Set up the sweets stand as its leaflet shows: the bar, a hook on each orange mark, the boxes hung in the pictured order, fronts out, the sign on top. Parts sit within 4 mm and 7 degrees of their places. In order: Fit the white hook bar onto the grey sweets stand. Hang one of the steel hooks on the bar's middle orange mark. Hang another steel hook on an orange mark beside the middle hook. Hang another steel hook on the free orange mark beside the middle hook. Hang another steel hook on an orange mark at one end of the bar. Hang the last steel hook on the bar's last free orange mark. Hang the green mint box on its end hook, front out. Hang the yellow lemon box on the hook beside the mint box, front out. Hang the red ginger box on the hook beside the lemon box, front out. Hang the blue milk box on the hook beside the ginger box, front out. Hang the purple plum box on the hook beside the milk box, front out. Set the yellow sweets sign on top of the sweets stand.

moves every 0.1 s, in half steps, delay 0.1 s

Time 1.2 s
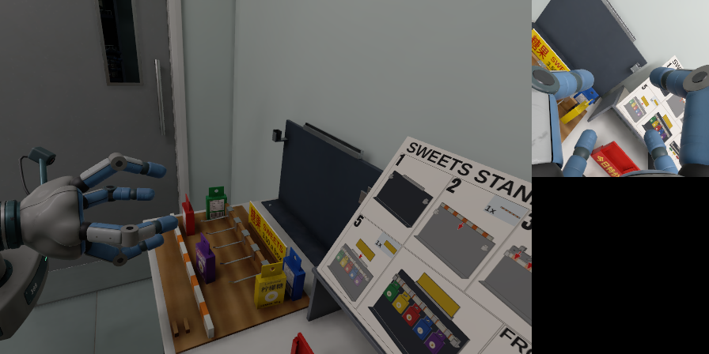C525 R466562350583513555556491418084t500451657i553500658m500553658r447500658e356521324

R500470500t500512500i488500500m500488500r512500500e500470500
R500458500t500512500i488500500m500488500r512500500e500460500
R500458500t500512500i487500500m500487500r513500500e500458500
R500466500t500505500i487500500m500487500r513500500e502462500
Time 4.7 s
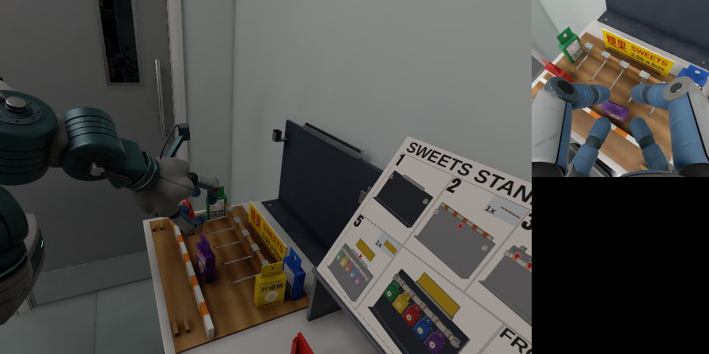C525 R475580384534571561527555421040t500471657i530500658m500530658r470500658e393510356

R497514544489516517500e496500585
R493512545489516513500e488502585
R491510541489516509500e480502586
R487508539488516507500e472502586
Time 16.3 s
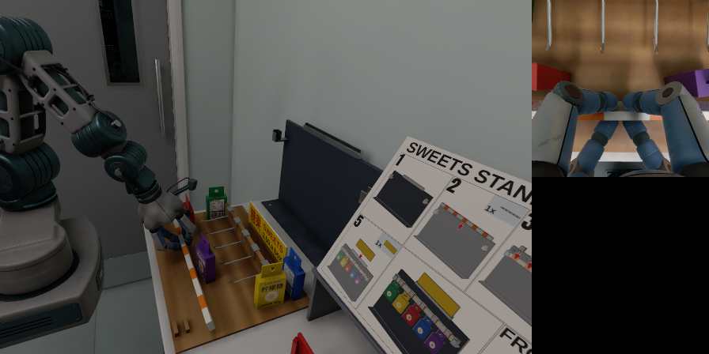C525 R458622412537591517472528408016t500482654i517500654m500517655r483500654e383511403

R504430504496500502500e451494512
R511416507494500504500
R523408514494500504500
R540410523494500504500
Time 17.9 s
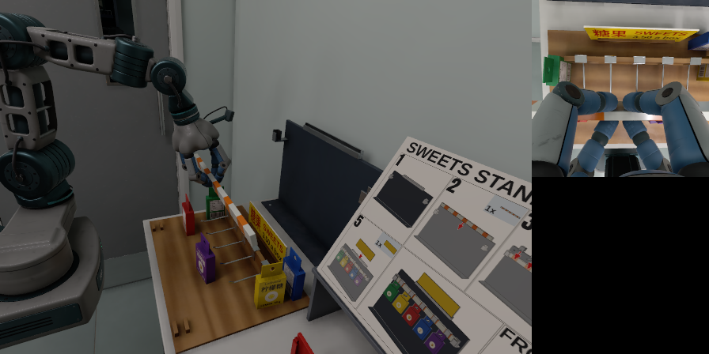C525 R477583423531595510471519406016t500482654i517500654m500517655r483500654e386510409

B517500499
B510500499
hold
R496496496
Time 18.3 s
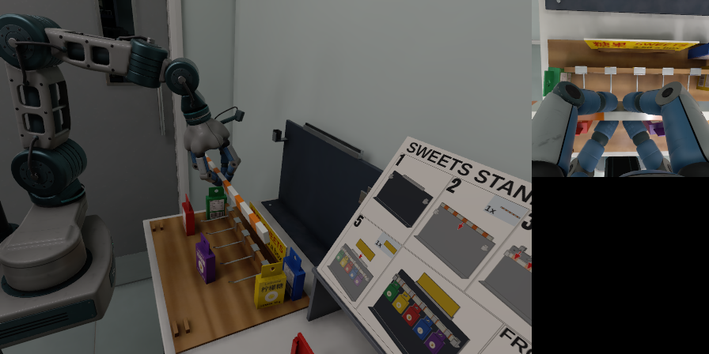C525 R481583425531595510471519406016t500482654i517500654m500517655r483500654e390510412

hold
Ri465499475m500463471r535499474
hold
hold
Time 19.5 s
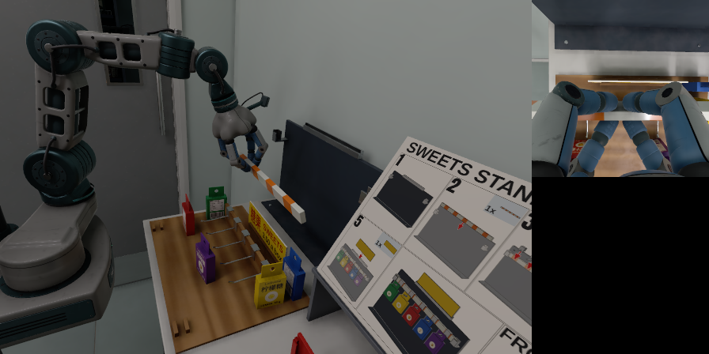C525 R504574435536592513472524407016t500482654i517500655m500517655r483500654e410512415

R593460541i465499475m500463470r535499474
R589462539500500504500t500522487i465498475r535499474
R581464536500500506500i465498475r535498474
R566472529498500506500i465498475r535498474
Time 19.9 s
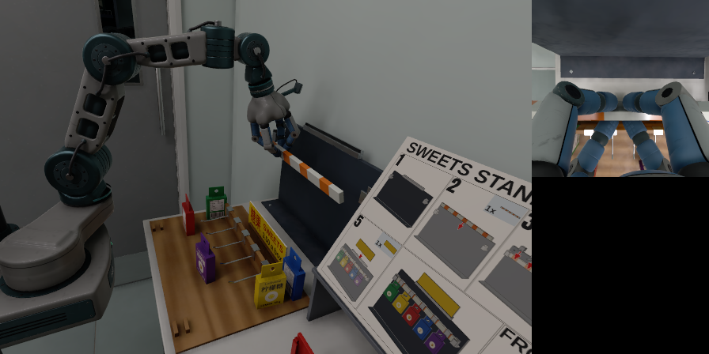C525 R523566444532594513470523407016t500482654i517500655m500517655r483500654e433517419

R548480521498500504500i465498475r535498474
R523488510i465498475r535498474
R506494502i465498475r535498474
Ri465498475r535498474
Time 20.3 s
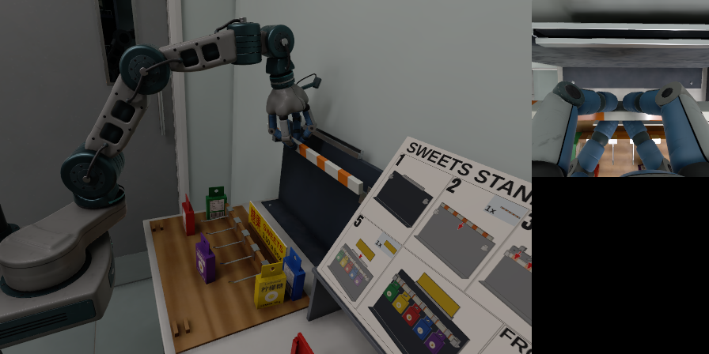C525 R529563447530595512470522407016t500482654i517500655m500517655r483500654e443519419

Ri465498475r535498474
R502498500i465498475r535498474
R504498502i465498475r535498474
R506500504i465498475r535498474
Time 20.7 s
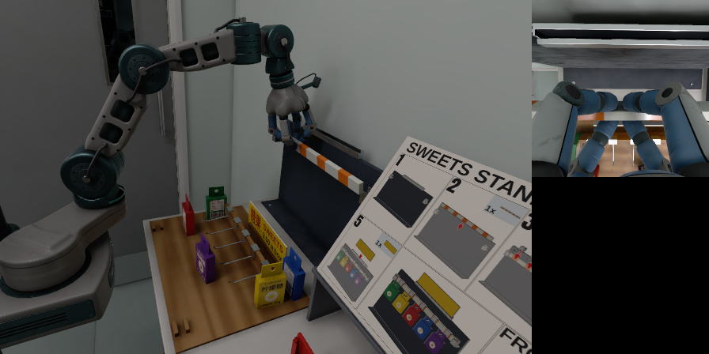C525 R530563447530594513470522407016t500482654i517500655m500517655r483500654e443519419

R510500505i465498475r535498474
R514500505i465498475r535498474e522514504
R515498507i465498475m500462470r535498474
R515498507498498500500i465498475r535498474
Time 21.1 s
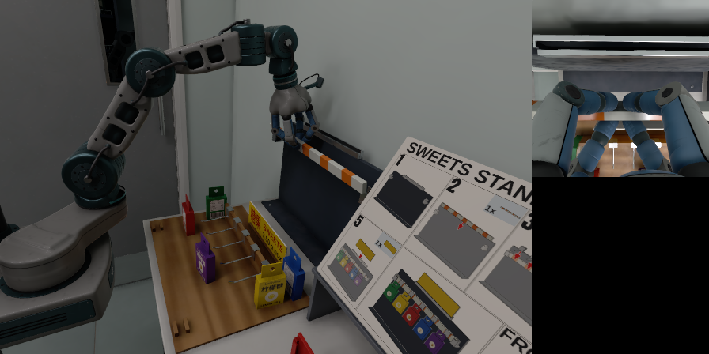C525 R532564448530594513470522407016t500482654i517500655m500517655r483500654e447521420

R515498507i465498475r535498474
R516500505i465498475r535498474
R512502505i465498475r535498474
R506502504i465498475r535498474
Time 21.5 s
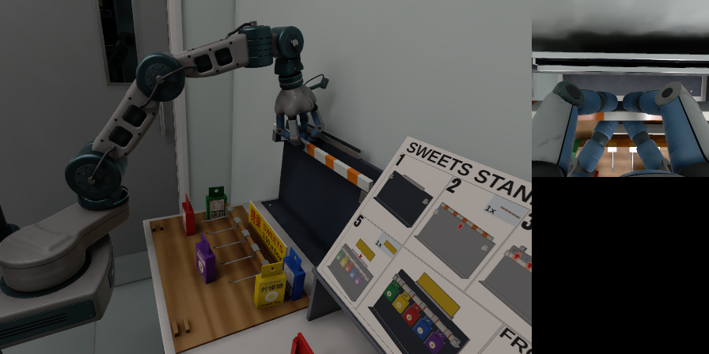C525 R535564450530595512470521407016t500482654i517500655m500517655r483500654e451523420

R502504502i465498475r535498474
R502508500i465498475m500462469r535498474
Ri466498475r535498474
Ri465498475r535498474
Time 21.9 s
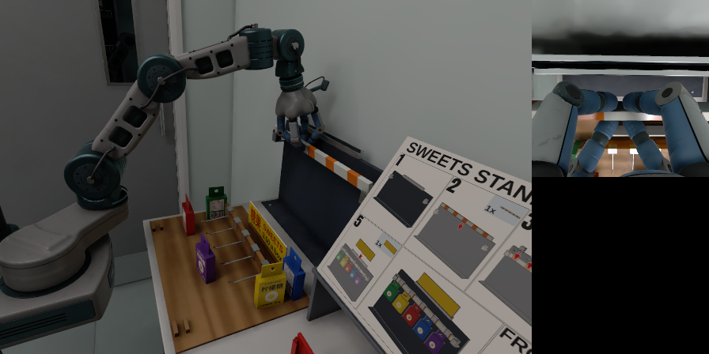C525 R536565450530595512470521407016t500482654i517500655m500517655r483500654e451523421

Ri465498475r535498474
Ri465498475r535498474
Rt500520489i468498478m500465472r532498477
R504500502t500515493i475497485m500471480r526497484
R506500504t500509496i483497491m500478486r518497490
R506502504t500504499i490497496m500486492r511497495
R506504504t500502500i494497497m500489494r507497497
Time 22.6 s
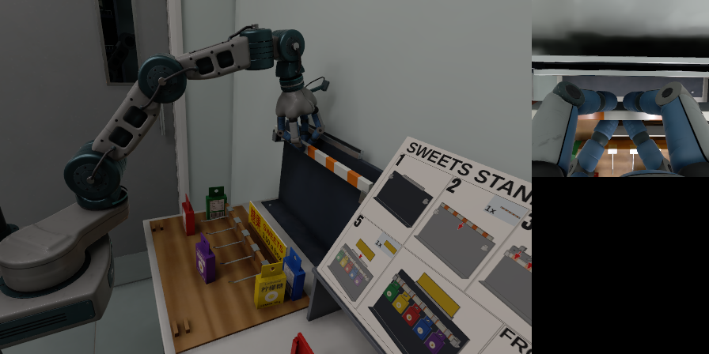C525 R536566450530595512470521407018t500481655i518500655m500518655r483500655e451524421

R506508504t500501500i496497498m500493496r504497498
R504508502t500501500i497497499m500495498r503498499
R504510502t500501500i498498499m500497499r501497500
R504510502t500499500i499498499m500498499r500498500
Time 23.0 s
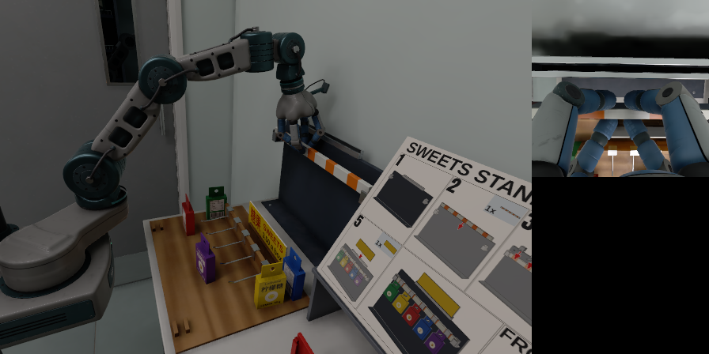C525 R536568450530595512470521407020t500480657i520500656m500519656r482500655e451524422

R502512500502500498500i499498499m500499499r499498501
R500514500502500496500i498498499r499498501
R500516498i498498499m500499500r498498501
R500514500t500502499i499498499m501500500r498498501
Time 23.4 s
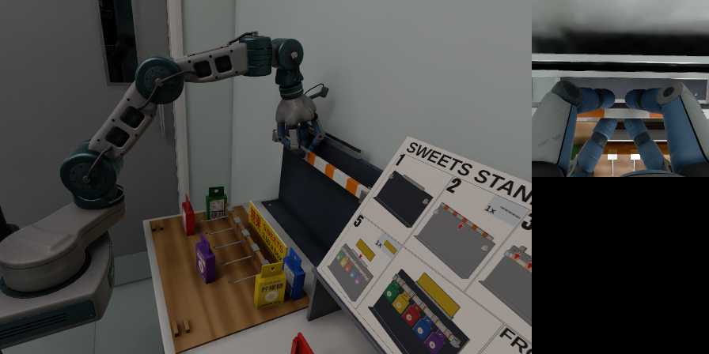C525 R536570450531594513471523407022t500478657i521500657m500520655r481500656e449524422

R500512500t500501500i499498500r499498501
R500510500500500500500i498498500r500498501
Ri498498500r500498500
Ri498498499m500501501r500498500
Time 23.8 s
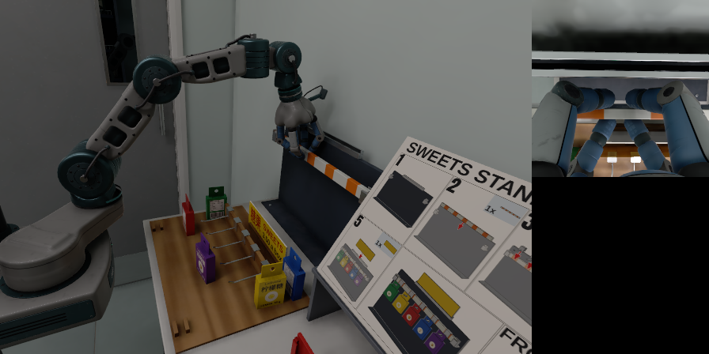C525 R536571450532594513471523407023t500478657i522500657m500520655r479500657e448524422

Ri499499499r500499499
R500502500t500501500m501500500r500499500
R500498500t500499500i501500500m500501499r499500500
Rt500496500i503500501m500503500r497500501
Rt500496500i504500500m500503500r496500500
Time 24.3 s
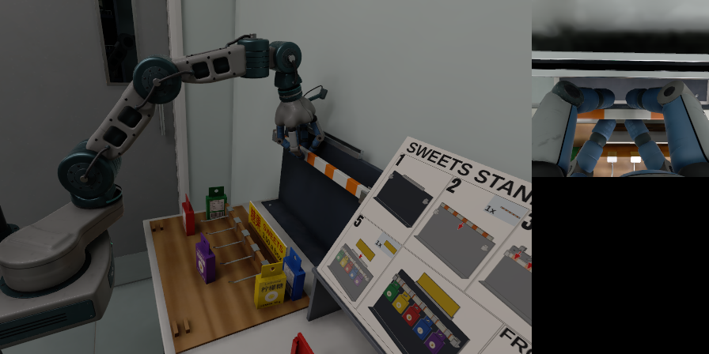C525 R536571450532594513471523407026t500477657i523500657m500522655r478500656e448524422

hold
Rt500498500i503500500r497500500
Rm500502501r497500501
Rm500503501
R500496498
R496482496m500502501
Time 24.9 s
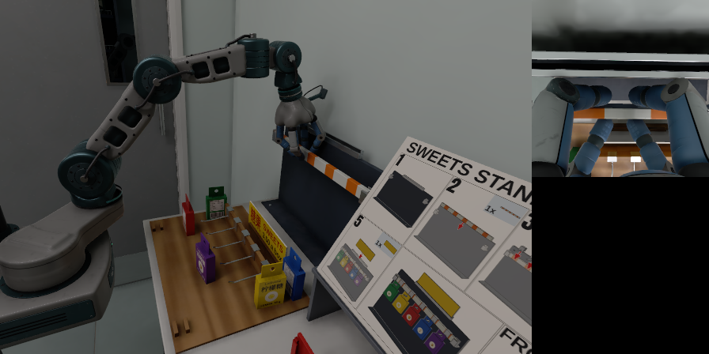C525 R536571450532594513471523407033t500473657i527500657m500525656r474500657e448524422

R492466495t500496500i505500500m500506501r495500500
R485460491
R479462484502500498500
R465466466506500494500
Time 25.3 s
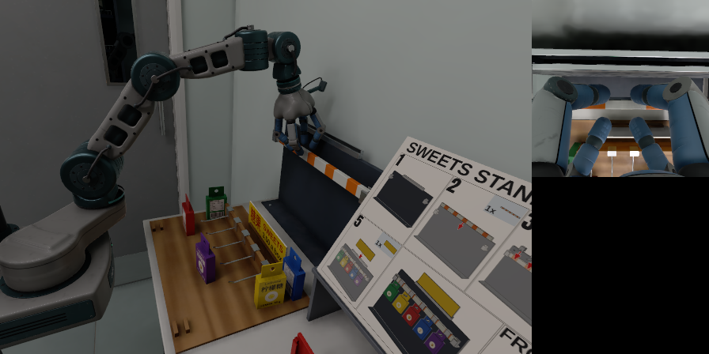C525 R534564449532594513471523407042t500470657i531500657m500531657r469500657e446521420

R452472451505500492500t500499500
R444502444504500496500
R442540446500502502500
R446568452499502508500
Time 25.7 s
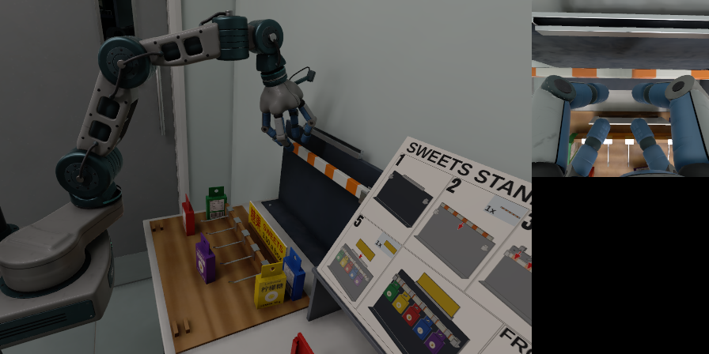C525 R524562439536592516472527408044t500468657i532500657m500532658r469500657e429515415

R451580460497500510500
R457588465495500510500e472504500
R460590469495500512500e480508498
R460592471493500513500e490508499
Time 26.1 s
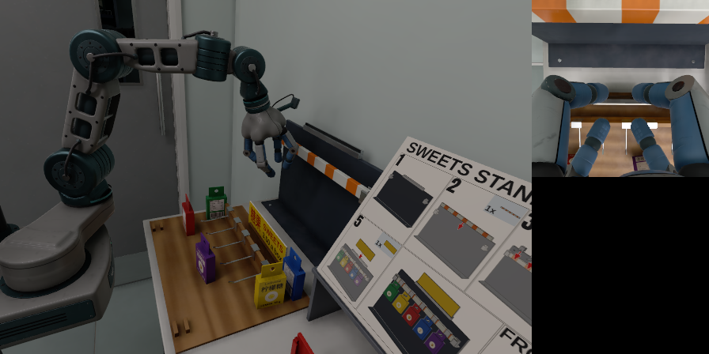C525 R513580430530594514470523408044t500468657i532500657m500532658r468500657e422515414

R464594471493502513500e494510498
R464594473493502513500e502508500
R464590473495500512500e508506497
R468586474495500510500e510510497
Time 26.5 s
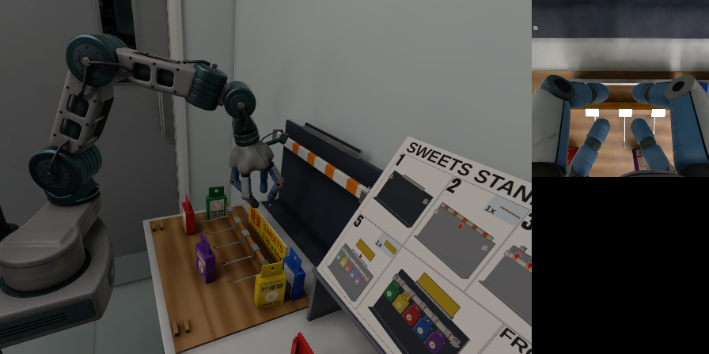C525 R505600424521597510468517407044t500468657i532500657m500532658r468500657e423516413

R468578478495500510500e512516497
R477562484e512514497
R487548489496500504500e514506501
R494536494e516506503
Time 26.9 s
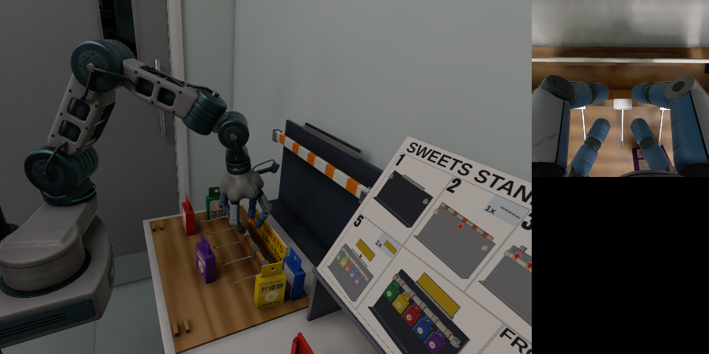C525 R499615420515599508467512406044t500468657i532500657m500532658r468500657e426519413

R498528498e512508501
R500524500e508512499
R502522500e514506501
R502514502500502502500e510504501
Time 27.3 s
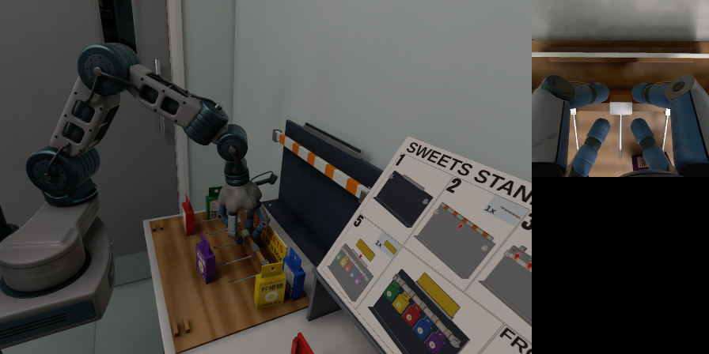C525 R499622419514599507467511406044t500468657i532500657m500532658r468500657e428520413

R502506500
R498500500500500500500
hold
hold
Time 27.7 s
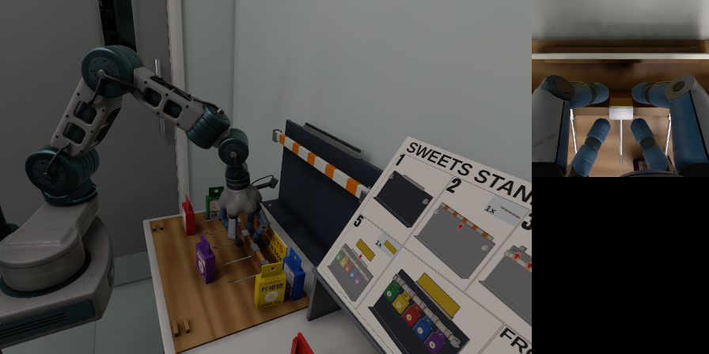C525 R499623420514599507466511406044t500468657i532500657m500532658r468500657e429521413

R502502500
R502502498500498498500t500505500i495500500m500495500r505500500
Rt500510500i490500500r510500500
R500500500t500505500i496500500m500495500r504500500
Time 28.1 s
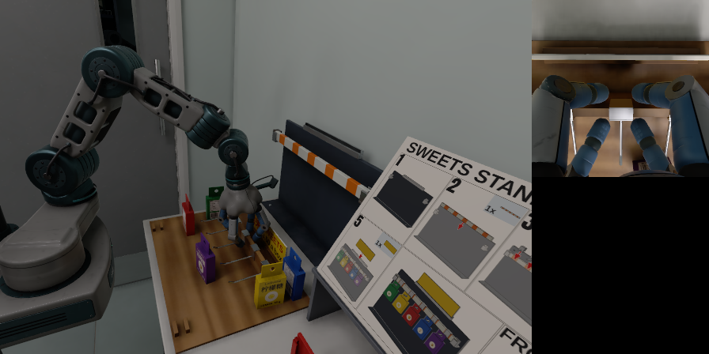C525 R499623419514599507467511406039t500471657i529500657m500529658r471500657e429521413

Rt500505500i495500500m500495500r505500500
Rt500501500i499500500m500497500r501500500
Rt500504498i493500497m500494497r507500497
Rt500507496i489500495m500490495r511500495
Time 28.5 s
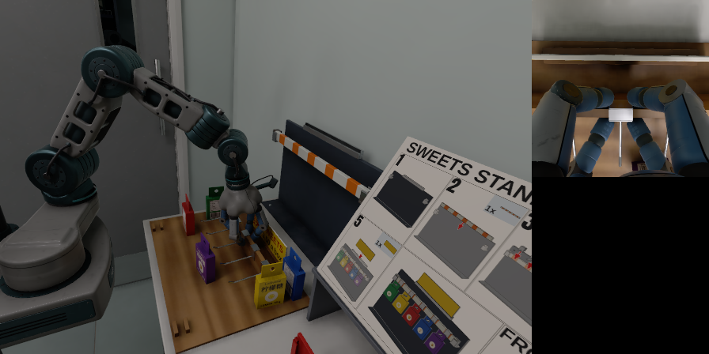C525 R499623419514599507467511406029t500476658i524500657m500524657r476500657e429521413

Rt500504498i493500497m500495497r506500497
Rt500504499i493500497m500495498r506500498
Rt500505498i491500496m500494497r507500497
Rt500506498i490500496m500493497r508500497
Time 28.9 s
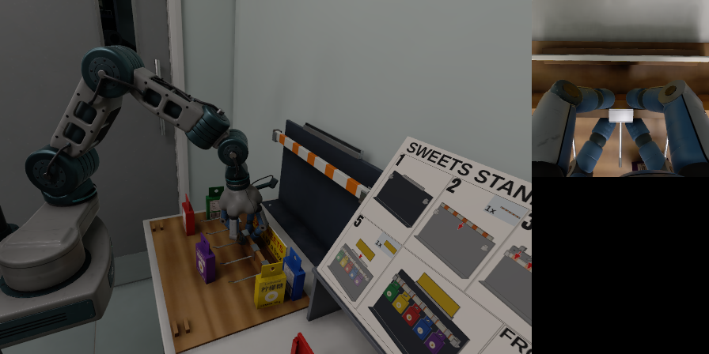C525 R499623419514599507467511406025t500478657i523500656m500522656r479500656e429521413

hold
hold
R500484498
R500468498
R500460500
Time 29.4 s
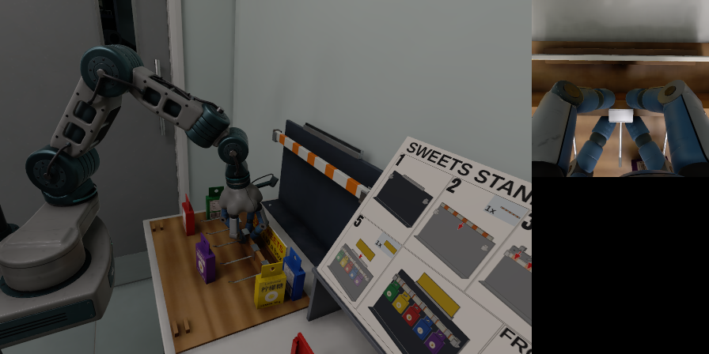C525 R499620419514599507467511406025t500478657i522500656m500522656r479500656e427520413

R504458504502500498500
R515456507504500494500
R527450512503500490500
R540438519507500485500
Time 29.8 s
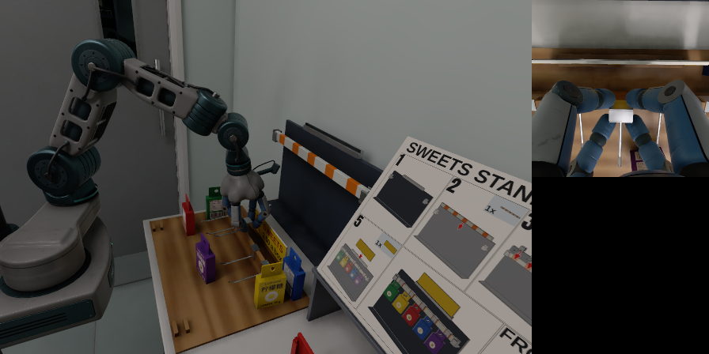C525 R502610421519598508468514406025t500478657i522500656m500522656r479500656e424518413

R550426524509500483500
R554420524507500483500
R556420526505500488500
R558418528505500492500
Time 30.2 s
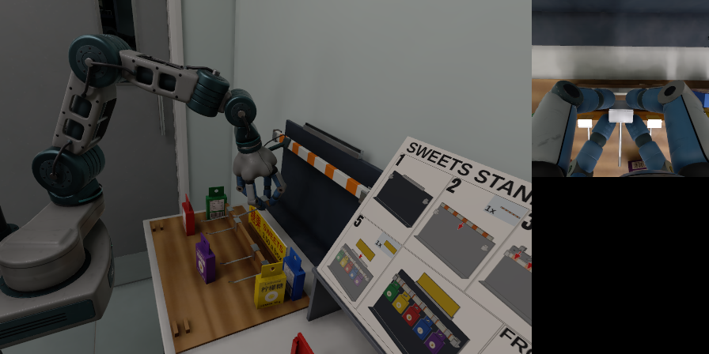C525 R514594426530595513470522407025t500478657i522500656m500522656r479500656e425516414

R558418528t500506497m500492497r510500496
R558418526500500500500t500507497i489500495m500491496r511500495
R558420526498500502500t500508496i487500494m500489495r513500494
R556426526498498504500t500508496m500488494r513500493
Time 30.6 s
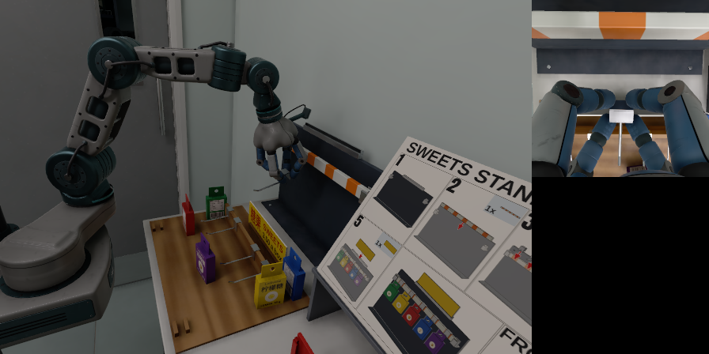C525 R526576432530594513470522407024t500479656i521500656m500522656r479500656e435517415

R552432524498498504500i487500494
R539446517498500504500
R527462512498500504500
R514480505
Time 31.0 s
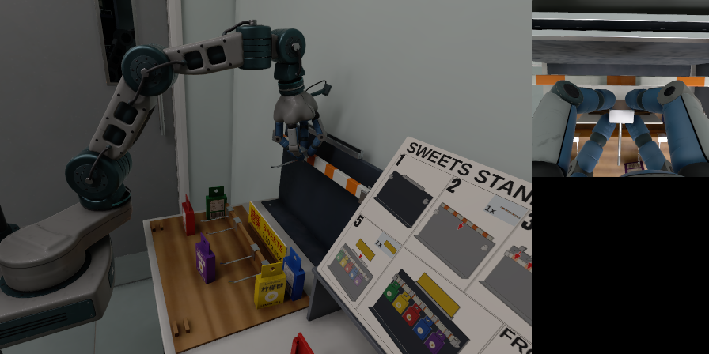C525 R535564436527596511470519407024t500479656i521500656m500522656r480500656e450519413

hold
Rt500506498i490500495m500490496r510500495
R498500502502500500500t500504498i492500496m500493497r508500496
hold
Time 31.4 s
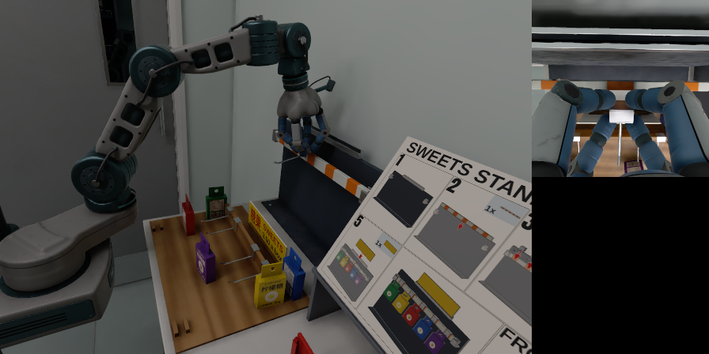C525 R535563436527596511470520407025t500479656i521500656m500522656r479500656e452519412

Ri492500497
hold
hold
R514504505500498500500
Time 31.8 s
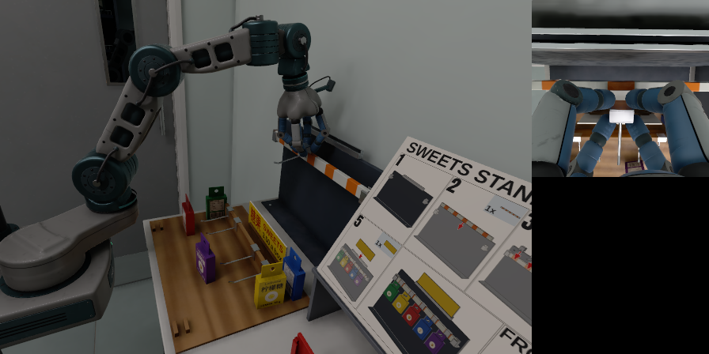C525 R535563436527596512469520407025t500479656i522500656m500522656r479500656e452519412

R525504510
R527504512500498502500
R521502508
R519502507
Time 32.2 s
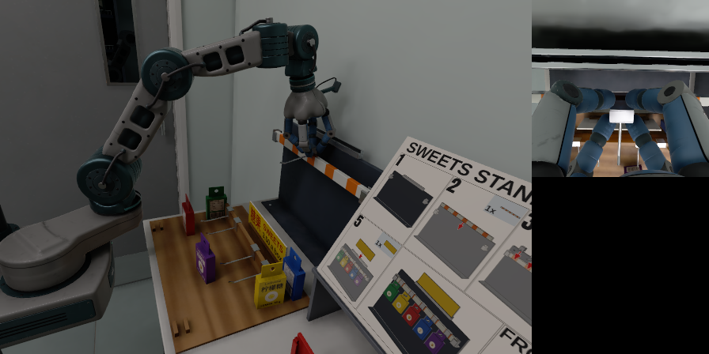C525 R540564438526596512470520407025t500479656i522500656m500522656r479500656e458520411

R517500509
Ri491500496m500491497r509500496
R508500503502500498500t500506497i488500494m500489495r511500495
Rt500507497i487500493m500488494r512500494
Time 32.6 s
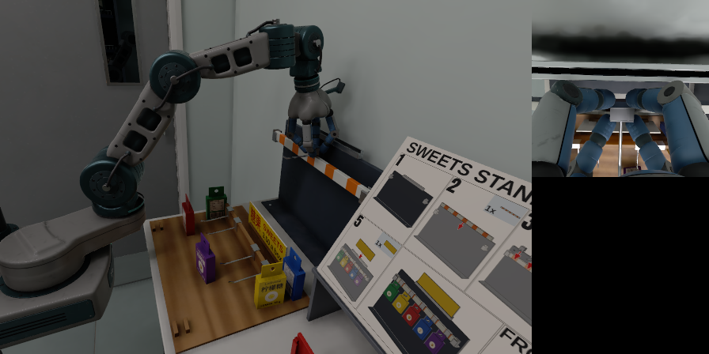C525 R542564439525596512471519406025t500478656i522500657m500523656r479500655e461521411

Rt500508497i486500493m500487494r513500494
R506500504
R506502504m500488495
R504506506
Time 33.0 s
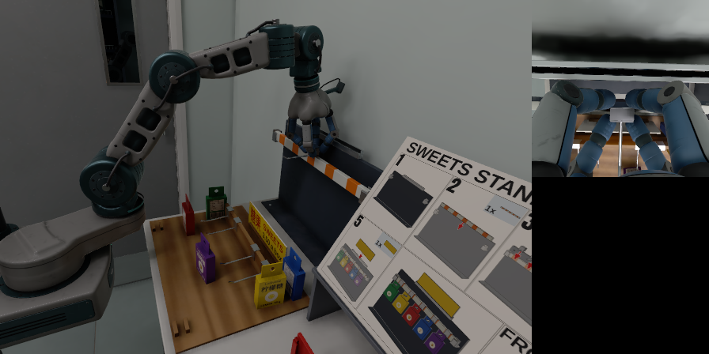C525 R542564439526596512471519406025t500479656i521500656m500522656r480500655e461521411

R504510506502500496500
R504514504e489514515
R502516504502500496500
R504520502
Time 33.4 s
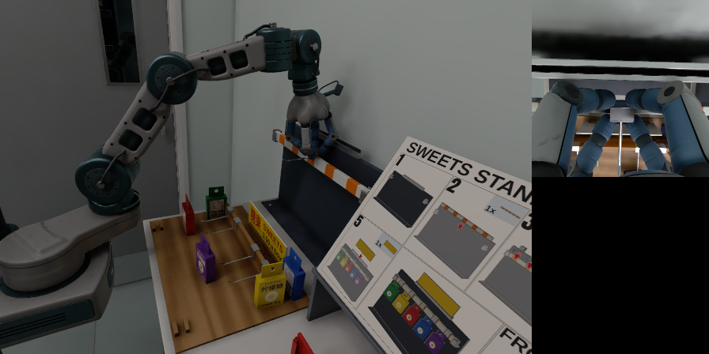C525 R541567439527596513471520406025t500479656i521500656m500522656r480500655e459523413

R502520502502500496500
R502520500
R502516500
Rt500506498i489501495m500490496r509501496
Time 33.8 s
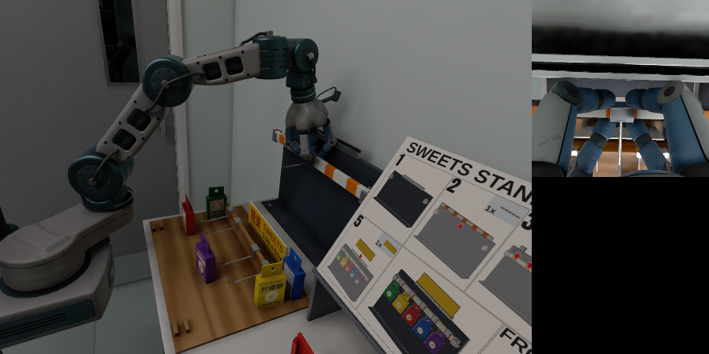C525 R541570439528595513472521406025t500479656i522500656m500522655r480500655e456524415

R502502500t500502499i496500498m500497499r503500499
Rt500499500i501500500m500501500r499500500
R500500500t500497500i503500500m500503500r497500500
Rt500496500i504500500m500504500r496500500
hold
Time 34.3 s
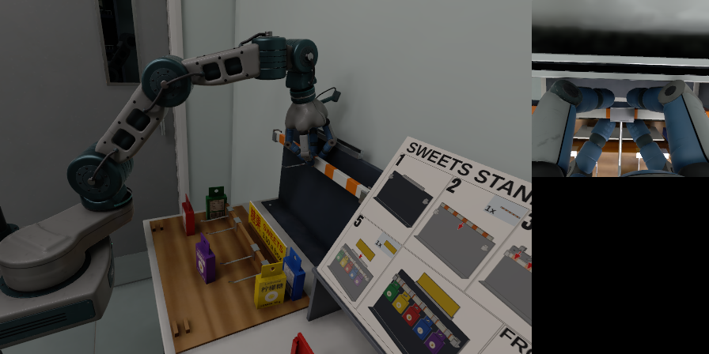C525 R541570439528595513472521406030t500476656i524500657m500525656r477500655e456524415

hold
Rt500497500i503500500m500501501r498500501
Rm500502501r497500501
R500498500t500497501i503500501r496500502
R498482498m500502501
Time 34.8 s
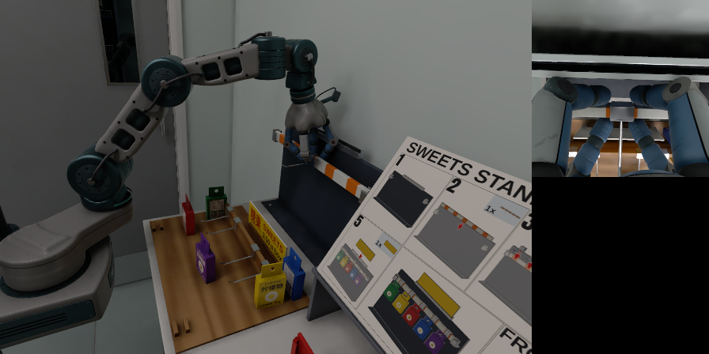C525 R541570439528595513472522407038t500471657i529500657m500528657r473500656e456524415

R492466497t500497501i503500501m500503501r496500501
R482462495502500498500i502500500
R469464494
R445468494504500494500
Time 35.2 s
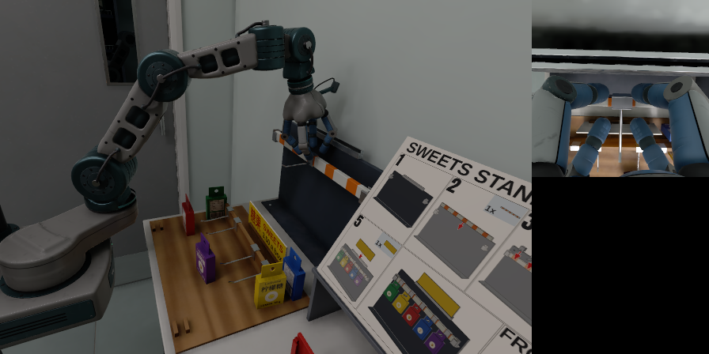C525 R537562438530594514472522407043t500469658i531500658m500531657r469500658e453520412

R425476494505502492500m500501500
R405494493503502492500e379482515
R405520491502502496500e379484513
R415552490498502502500e398490510
